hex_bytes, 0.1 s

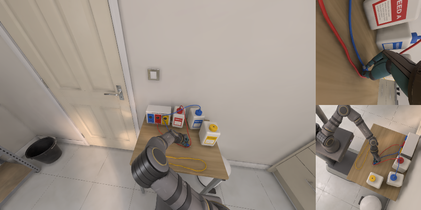R 205 687 412, 43 87 -25, 51 0 86, 1, tips 12 30 104, 13 51 105, 6 37 55. Base. Camera 699, 0 62 78, 100 0 0

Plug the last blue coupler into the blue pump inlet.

89B80A78B800800800FFF800800800800800800800800800800800800
